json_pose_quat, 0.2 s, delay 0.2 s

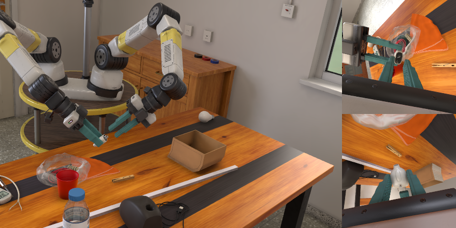R 631 193 158, -7 72 -69, -99 -10 -1, 37. L 625 247 197, 8 -72 -69, -8 68 -73, 22. Camera 1935 376 820, -92 4 -38, 0 99 11
{"right": {"position": [0.631, 0.193, 0.158], "rotation": [0.267, -0.684, 0.613, 0.291], "gripper": 0.037}, "left": {"position": [0.625, 0.247, 0.197], "rotation": [0.020, -0.050, 0.917, -0.396], "gripper": 0.022}}

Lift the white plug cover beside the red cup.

{"right": {"position": [0.631, 0.193, 0.157], "rotation": [0.267, -0.683, 0.612, 0.294], "gripper": 0.027}, "left": {"position": [0.626, 0.245, 0.196], "rotation": [0.022, -0.051, 0.917, -0.396]}}
